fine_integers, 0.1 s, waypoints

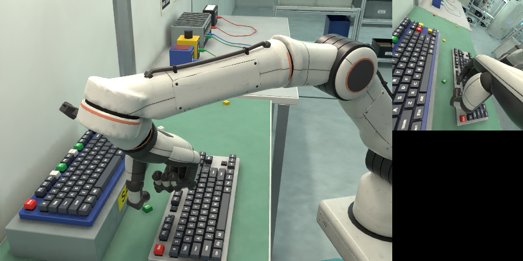R 639 42 69, 11 -6 -99, -72 -69 -4, 10, tips 24 45 154, 25 89 157, 9 62 106, -14 57 94, -30 56 85. Camera 680 687 564, -17 -86 -47, -98 20 0
63861,4161,6853,28750,-12275,1911,966,2445,4455,15441,2478,8949,15665,916,6155,10553,-1389,5697,9358,-3043,5575,8488

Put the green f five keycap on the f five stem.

63717,483,3867,27645,-13567,1969,1043,2455,4385,15421,2478,8894,15661,910,6160,10567,-1392,5706,9330,-2952,5487,8421
